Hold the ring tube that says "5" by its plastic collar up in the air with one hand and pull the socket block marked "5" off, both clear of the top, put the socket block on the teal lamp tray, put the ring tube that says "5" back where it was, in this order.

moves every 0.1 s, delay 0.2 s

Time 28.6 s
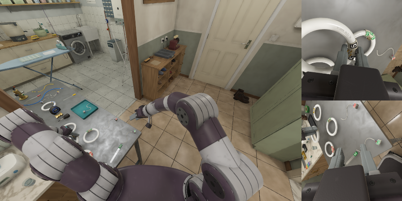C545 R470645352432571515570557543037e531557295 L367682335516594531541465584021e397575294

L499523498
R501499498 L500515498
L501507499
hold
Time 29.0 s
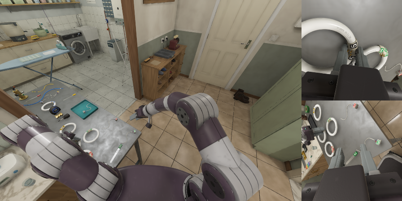C545 R470645352432571515570557543037e531557295 L365693335514594532538465585021e393583295

hold
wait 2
L500499499500500500510
L501499499500500500509
L501499499
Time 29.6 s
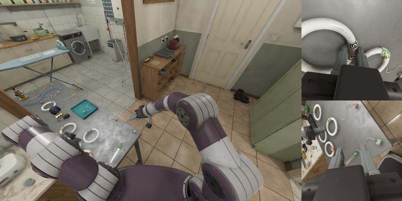C545 R470645352432571515570557543037e531557295 L365694335514594532539465585021e393583296

hold
L500495497
L499487494
L498475492
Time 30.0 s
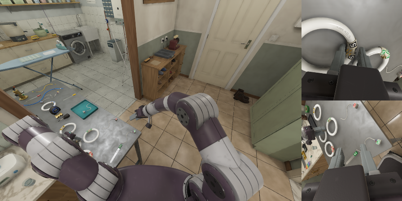C545 R470645352432571515570557543037e531557295 L365693335514594532538465586030e393583295

L498465491
L498459492
L499456494
L499461495
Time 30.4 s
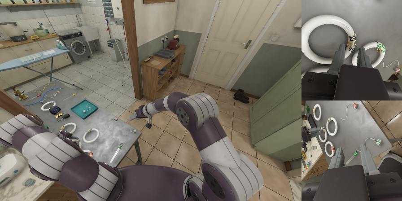C545 R470645352432571515570557543037e531557295 L363681332513594532539465585030e396573291

L500470497
L500481498
L501491499
hold
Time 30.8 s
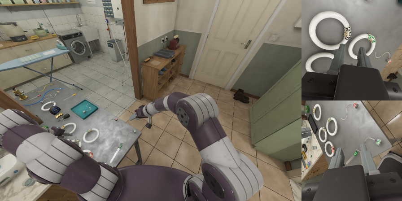C545 R470645352432571515570557543037e531557295 L363667330513594532539465586030e400565288

hold
hold
hold
hold
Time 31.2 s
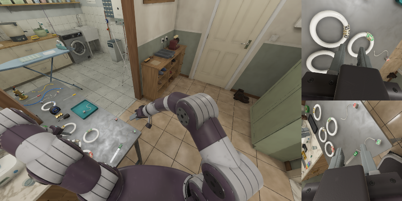C545 R470645352432572515570557543037e531557295 L363666330513594532538465586030e401565288

hold
hold
hold
hold
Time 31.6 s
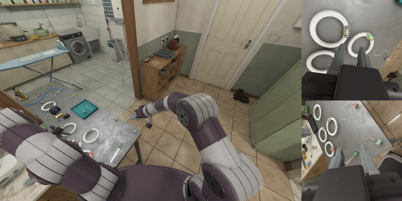C545 R470645352432571515570557543037e531557295 L363666330514594532538465586030e400565288

hold
hold
hold
hold
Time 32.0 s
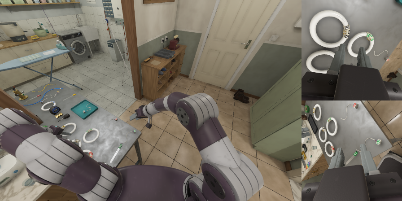C545 R470645352432571515570557543037e531557295 L363666330514594532538465586030e400565288

done
